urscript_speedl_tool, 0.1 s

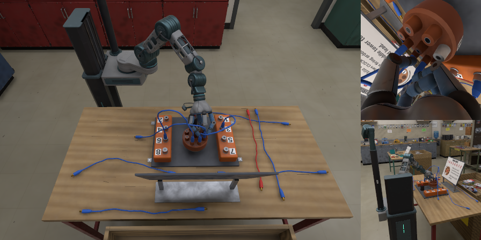R 118 836 585, 13 64 -75, 97 5 22, 28, tips 0 -27 157, -15 0 130, 0 21 158, 23 0 97. Base. Camera 990, 0 78 62, 100 0 0

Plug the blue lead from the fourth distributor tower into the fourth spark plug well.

speedl(in_tool([0.008, 0.000, -0.017, 0.00, 0.00, 0.00]), a=5)
rq_move(211)
set_thumb([0.000, 0.000, 0.000])
set_index([0.000, 0.000, 0.000])
set_middle([0.000, 0.000, 0.000])
set_ring([0.000, 0.000, 0.000])
set_base([0.000, 0.000, 0.00])
